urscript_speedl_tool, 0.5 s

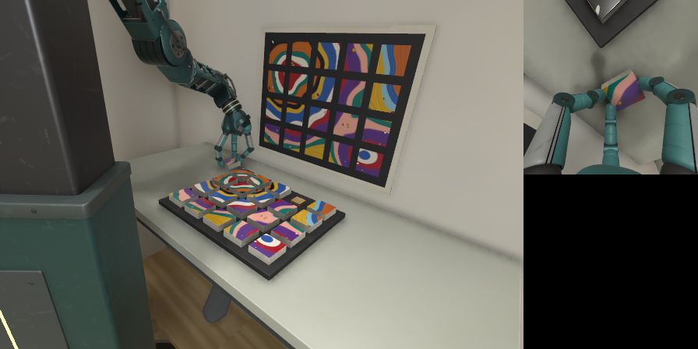R -69 332 863, 0 100 0, -95 0 31, 41, tips 0 -17 150, 46 27 152, -14 8 152. Base. Camera 1194, 2 41 91, 100 -6 0

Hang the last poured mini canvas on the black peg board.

speedl(in_tool([0.037, -0.057, -0.085, 0.00, 0.00, -0.03]), a=5)
rq_move(210)
set_thumb([0.000, 0.000, 0.000])
set_index([0.000, 0.000, 0.000])
set_middle([0.000, 0.000, 0.000])
set_base([0.000, 0.000, 0.000])
